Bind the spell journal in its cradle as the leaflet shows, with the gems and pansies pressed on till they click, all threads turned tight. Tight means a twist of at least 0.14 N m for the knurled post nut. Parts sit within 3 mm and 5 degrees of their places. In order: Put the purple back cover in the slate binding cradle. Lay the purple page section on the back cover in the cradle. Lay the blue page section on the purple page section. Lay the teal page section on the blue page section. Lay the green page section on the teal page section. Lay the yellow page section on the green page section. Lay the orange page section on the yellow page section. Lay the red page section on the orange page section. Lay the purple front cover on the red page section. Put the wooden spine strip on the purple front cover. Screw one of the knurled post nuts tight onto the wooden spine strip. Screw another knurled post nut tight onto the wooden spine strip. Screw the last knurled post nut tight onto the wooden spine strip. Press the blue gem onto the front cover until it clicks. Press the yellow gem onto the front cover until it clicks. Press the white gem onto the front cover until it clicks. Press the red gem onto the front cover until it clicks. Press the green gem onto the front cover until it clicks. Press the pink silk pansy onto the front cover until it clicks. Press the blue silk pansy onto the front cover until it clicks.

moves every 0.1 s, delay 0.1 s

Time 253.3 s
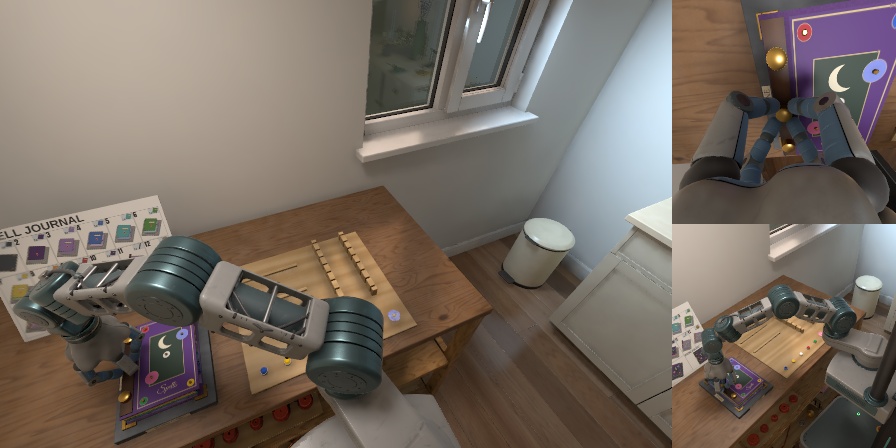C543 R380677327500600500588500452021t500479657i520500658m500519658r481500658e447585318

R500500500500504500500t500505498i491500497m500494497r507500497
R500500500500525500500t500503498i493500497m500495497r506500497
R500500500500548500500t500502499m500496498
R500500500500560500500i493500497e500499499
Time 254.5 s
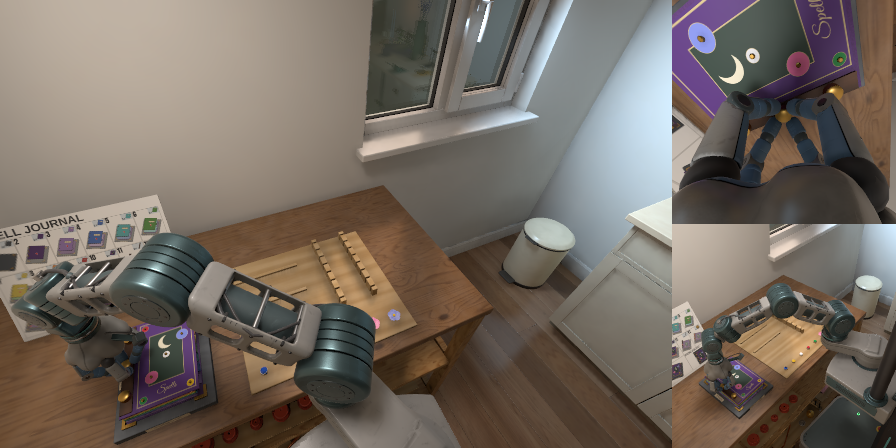C543 R380677327500600501413500451018t500481657i518500658m500518657r482500658e445581315

R501500500499563500500
R501500500499563500500r508500496
R501500500500562500500
R501500499500562500500
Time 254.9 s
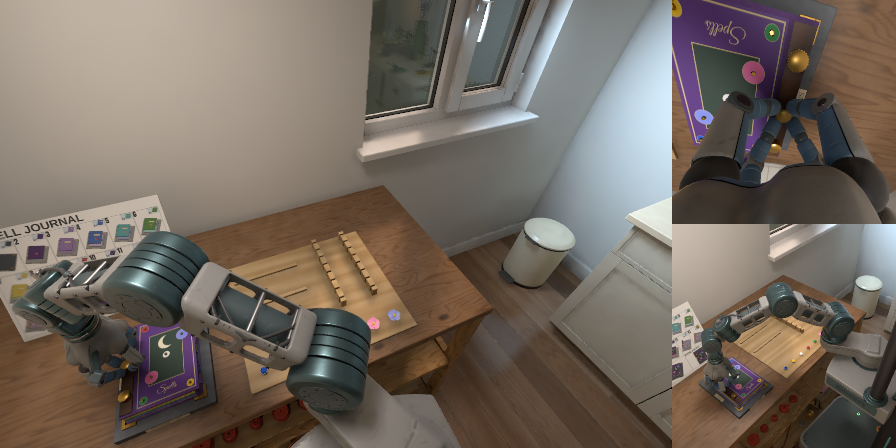C543 R380677327500600500407500537018t500481657i518500658m500518657r482500657e444580314

R501499499500562500500
R501500500500563500500e499500500
R500500499500563500500
R501499499499562500500
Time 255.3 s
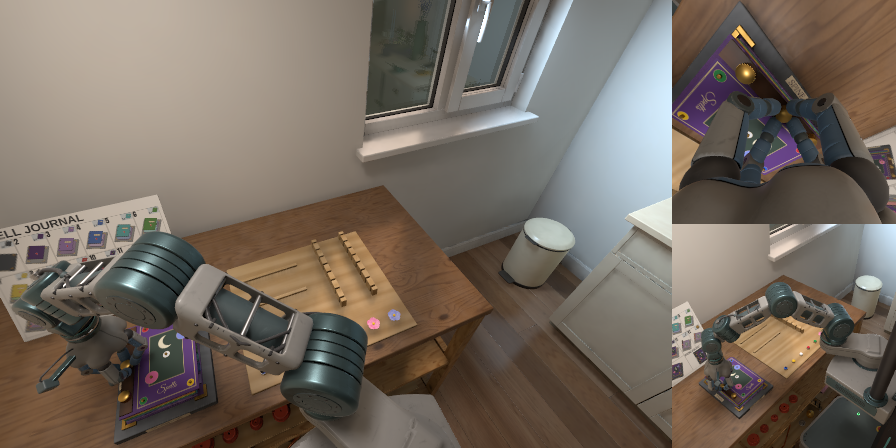C543 R380677327500600500472500596018t500481657i518500658m500518657r482500657e443579313

R500500499499562500500
R500500499500562500500
R500499499500562500500
R500499499500563500500
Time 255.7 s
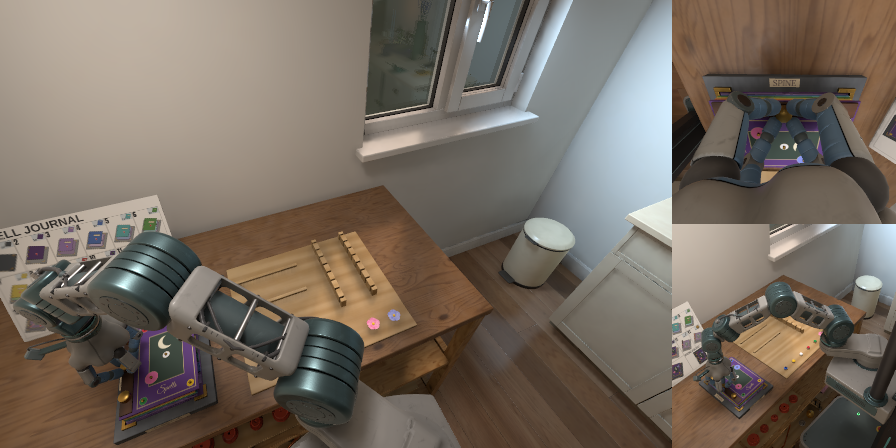C543 R380677327500600499547500588018t500481657i518500658m500518657r482500657e442578313

R500500499500560500500t500502499i493500497m500496498r506500497
R500500499501547500500t500501500i498500499m500499500r502500499
R500499499501532500500t500499500i501500500m500501500r499500500
R500499500500516500500t500497500i503500500m500503500r497500500
